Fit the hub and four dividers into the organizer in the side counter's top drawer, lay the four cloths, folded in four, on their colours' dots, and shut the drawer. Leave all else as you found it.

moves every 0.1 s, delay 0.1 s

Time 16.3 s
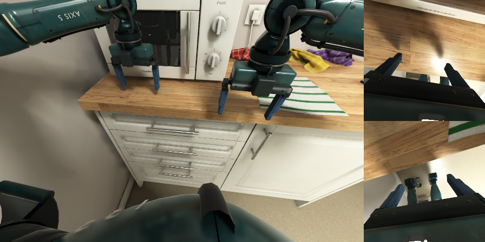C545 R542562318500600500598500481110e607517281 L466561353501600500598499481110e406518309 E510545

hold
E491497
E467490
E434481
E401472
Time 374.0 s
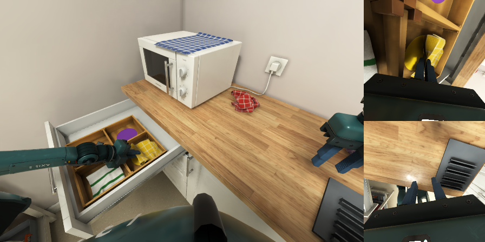C542 R587574291500600500593500463036e635534236 L450636343553570547553429546004e375555274 E508542

hold
hold
hold
L500499501500500500510
L501499501500500500506
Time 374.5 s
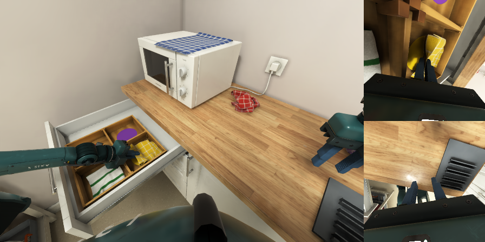C542 R587574291500600500593500463036e635534236 L450636342553571547553430547004e375555274 E508542

L501499501
L501498501
L501498501500500500506
hold
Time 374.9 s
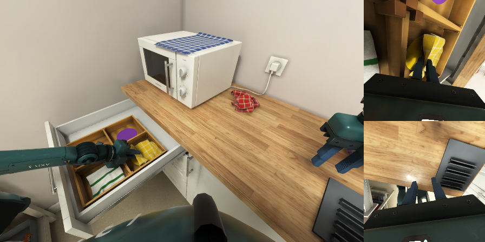C542 R587574291500600500593500463036e635534236 L450636343553571547553430547010e375555274 E508542

L501499500
hold
hold
hold
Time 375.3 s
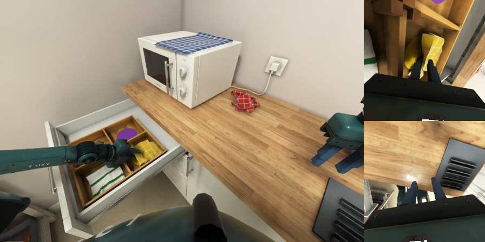C542 R587574291500600500593500463036e635534236 L451635343553571547553430547016e375555274 E508542

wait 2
L498497498
L495494496
L492490494
L491488492
L491487491
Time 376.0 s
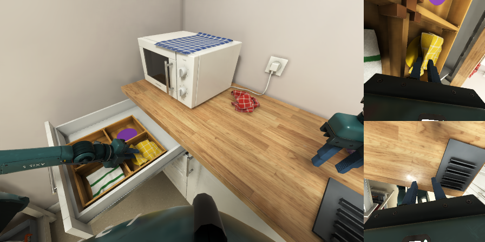C542 R587574291500600500593500463036e635534236 L449633341553571547553430547016e374553272 E508542

L492487492499500501500
L492487492
L492486493499500502500
L491486493498500502500
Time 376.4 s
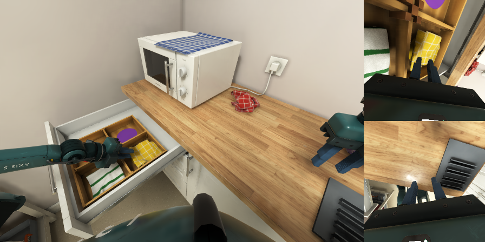C542 R587574291500600500593500463036e635534236 L444626337552572546554431548016e371547264 E508542

L492486493497500502500
L495486496496500505500
L499486500494500508500
L502486503492500509500
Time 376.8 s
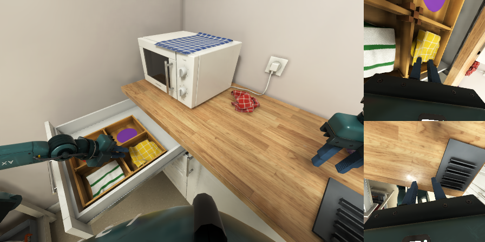C542 R587574291500600500593500463036e635534236 L442620335547577542558437551016e370545262 E508542

L502486502491500509500
L502485502491500510500
L501485502491500510500
L502486502491500510500
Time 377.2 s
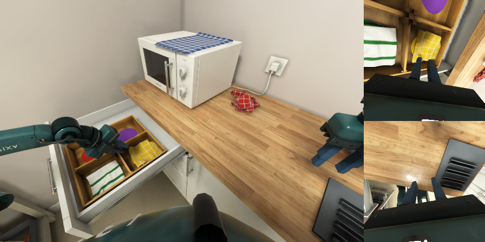C542 R587574291500600500593500463036e635534236 L442615336538587533565450557016e371545266 E508542

L501486502492500510500e507498520
L501488502494500508500e506495517
L501491501496500505500
hold
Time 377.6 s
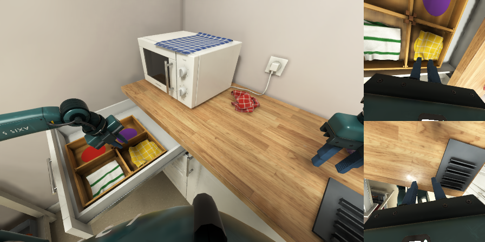C542 R587574291500600500593500463036e635534236 L443608336525594522571467562016e374544275 E508542

L500499500499500501500
hold
hold
L502507501498500502500
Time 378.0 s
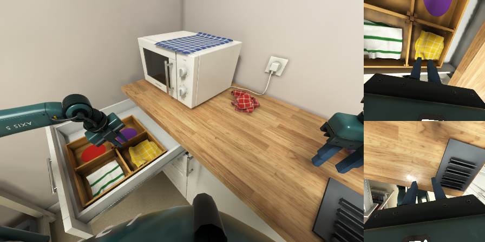C542 R587574291500600500593500463036e635534236 L443608336523595520572469563016e375544275 E508542

L505514502496500504500
L508522503495500506500
L510526503494500508500
L511528502493500508500
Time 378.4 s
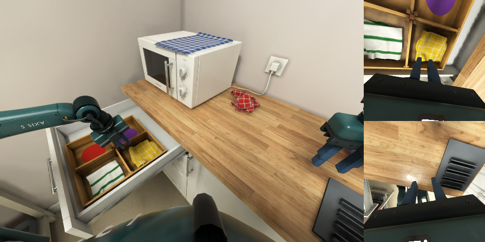C542 R587574291500600500593500463036e635534236 L446615337517598515573478564016e380547284 E508542

L510528503493500508500
L509528503493500508500
L509528503494500507500
L507529502
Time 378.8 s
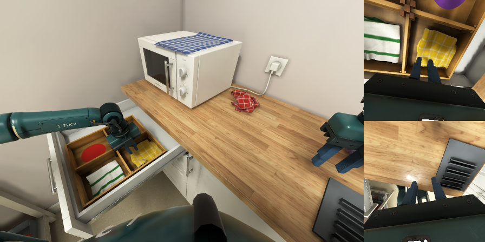C542 R587574291500600500593500463036e635534236 L450627338505600504575494566016e389552295 E508542

L505529501
L503524501500500500500
L502516501
L501508501
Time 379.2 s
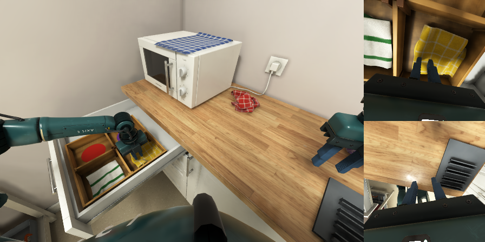C542 R587574291500600500593500463036e635534236 L452638339503600502575497566016e392556298 E508542

hold
hold
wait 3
L500499500
hold
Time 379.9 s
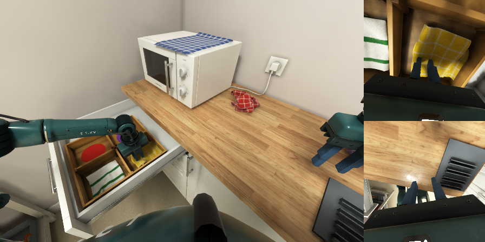C542 R587574291500600500593500463036e635534236 L452639339503600502575496566016e393557298 E508542

hold
hold
L500502500
L500507500
L500509500
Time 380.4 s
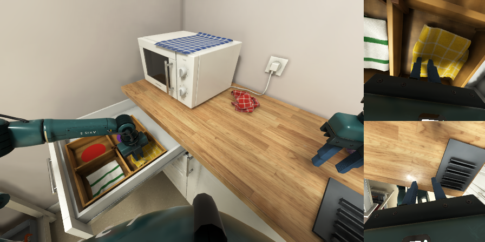C542 R587574291500600500593500463036e635534236 L452640339503600502575496566016e393557298 E508542

L500506500
L500503500
L500502500
L500502500
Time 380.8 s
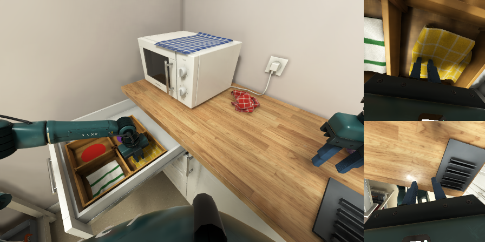C542 R587574291500600500593500463036e635534236 L452642339503600502575496566016e393558298 E508542

L500502500
L499502499500500500497
L497502497500500500509
L494502495
L493502494
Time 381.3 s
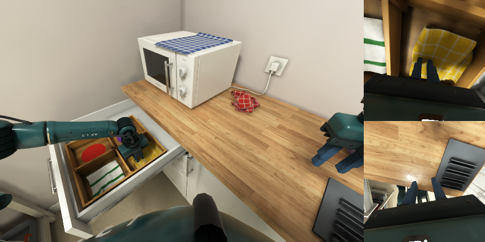C542 R587574291500600500593500463036e635534236 L452642339503600503575496566015e393558298 E508542

L493502494
L494502494
L496502496500500500511
L500502500
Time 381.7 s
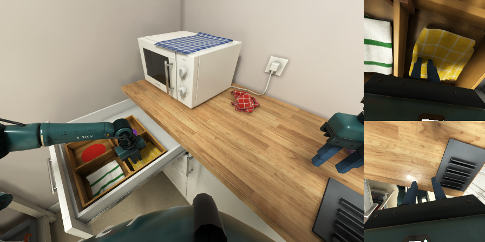C542 R587574291500600500593500463036e635534236 L449642337503600503575496566019e390557295 E508542

L503502502499500500513
L504502504
L504502504500500500512
L504502504
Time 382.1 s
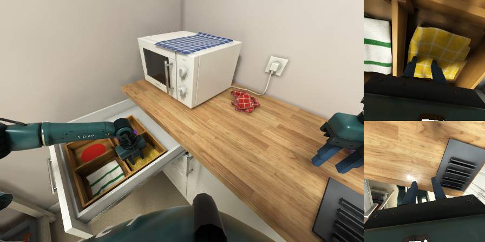C542 R587574291500600500593500463036e635534236 L450642338503600502575497566041e392558297 E508542

L504502504500500500512
L505502504
L504502504500500500513
L504501504
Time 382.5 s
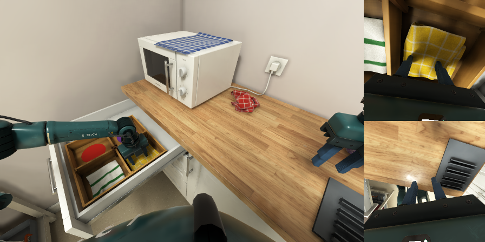C542 R587574291500600500593500463036e635534236 L452642339502600502575497566057e393558298 E508542

L504501504500500500512
L505501504
L505502504500500500512
L505501504
